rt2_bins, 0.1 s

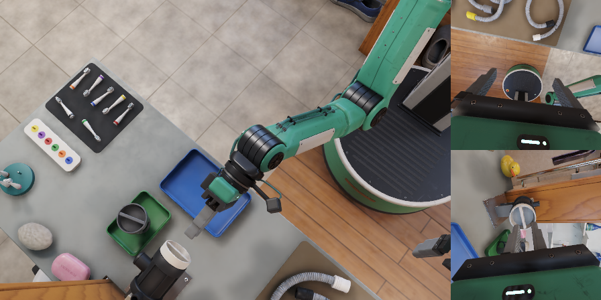R 830 -286 157, 94 0 -33, 33 -1 94, 22. L 642 67 365, 0 0 -100, 0 -100 0, 110. Camera 853 -185 972, -22 -19 -96, -66 75 0

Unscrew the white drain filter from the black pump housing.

0 132 128 125 128 128 128 204 128 128 128 128 128 128 0
